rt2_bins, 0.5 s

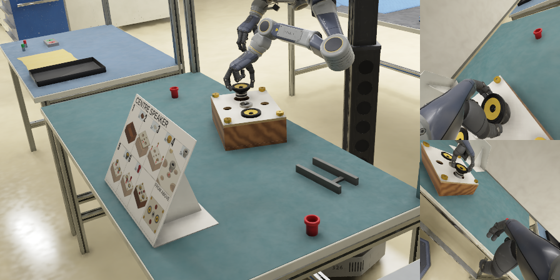R 339 -150 1002, 0 0 -100, 76 65 0, 50, tips 14 14 124, 23 79 125, 6 80 125, -10 40 66, -22 39 59. L 382 251 970, 0 0 -100, -99 -13 0, 65, tips 15 -6 124, 24 -86 125, 6 -86 125, -10 -42 56, -22 -42 51. Base. Camera 356 2092 1630, 8 -90 -43, -100 -5 -8

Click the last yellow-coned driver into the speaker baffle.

0 128 128 128 128 128 128 121 128 128 128 128 128 128 128 128 128 128 128 128 128 128 128 128 128 114 128 128 128 121 128 128 128 128 128 128 128 128 128 128 128 128 128 128 128 128 128 128
